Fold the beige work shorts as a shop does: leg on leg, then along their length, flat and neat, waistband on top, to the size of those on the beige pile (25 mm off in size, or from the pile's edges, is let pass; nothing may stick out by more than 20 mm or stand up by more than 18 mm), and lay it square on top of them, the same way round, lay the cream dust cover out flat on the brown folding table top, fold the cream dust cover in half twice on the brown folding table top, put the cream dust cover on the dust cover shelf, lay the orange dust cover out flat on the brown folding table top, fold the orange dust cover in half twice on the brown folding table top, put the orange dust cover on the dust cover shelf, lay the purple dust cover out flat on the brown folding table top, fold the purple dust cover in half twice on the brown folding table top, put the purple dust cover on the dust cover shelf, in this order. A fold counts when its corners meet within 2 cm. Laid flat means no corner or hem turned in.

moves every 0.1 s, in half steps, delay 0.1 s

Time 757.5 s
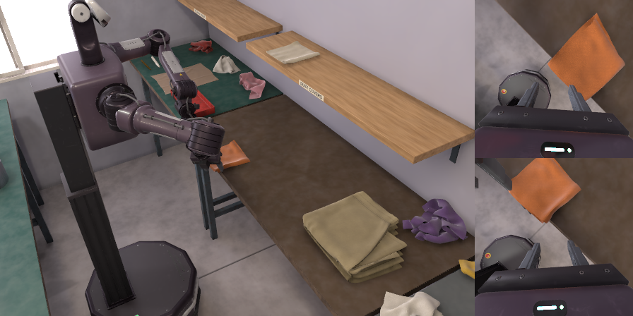C536 R461776611521589540597487479055e465678517 L441777652516598511592490463060e404676707

R494494504503472481500 L493496519495488479500
R495494502504474479500e479516476 L494496517495488479500
R495494502504474479500 L494498517493488478500
R495496502502474479500 L493498514494490477500
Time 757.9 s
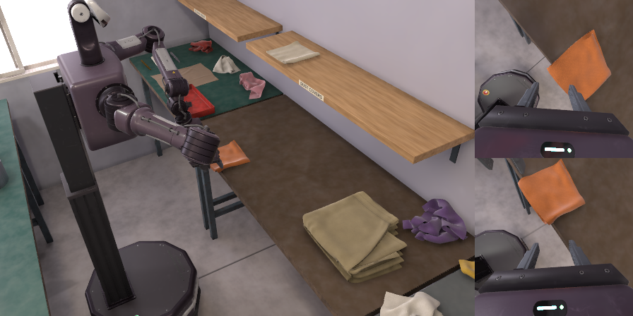C536 R460775611524585547596473499060e461681511 L440776656530595509592473472060e396677714

R494498504502474479500e485514486 L493498514494492477500
R491498504503474477500 L493498514494492477500
R494498504503476477500 L494498512492492476500
R494498504503476477500e483518485 L493500510492494476500
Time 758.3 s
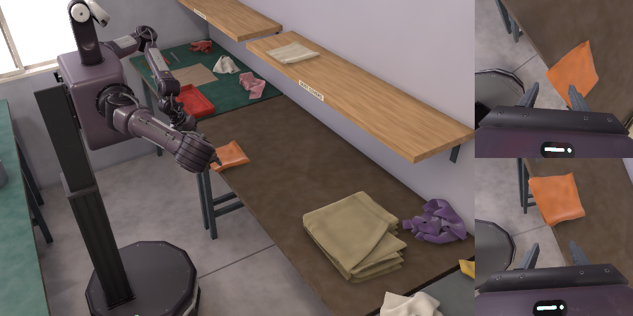C536 R459775612528580554589457517060e458683507 L439776659546589507588456480060e385679721

R494498504504476475500 L493500510492496476500e433512530
R495500502505478473500 L491500509490500477500e423512528
R495502504505480473500e489520495 L491502509490500477500e433514522
R494504504503480472500 L491502509490500475500e446520513
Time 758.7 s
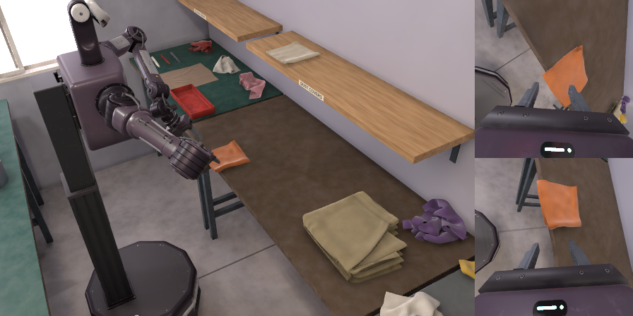C536 R458775613533572561575441530060e455687505 L438776661560580503579440486060e370682727

R495506502503480472500 L490504506490502475500e456530507
R496506503503480472500e493526501 L491504504490502475500e461534502
R496508503502482470500 L490506506490502477500e462538499
R495510502502484470500 L489510503490502477500e464542495
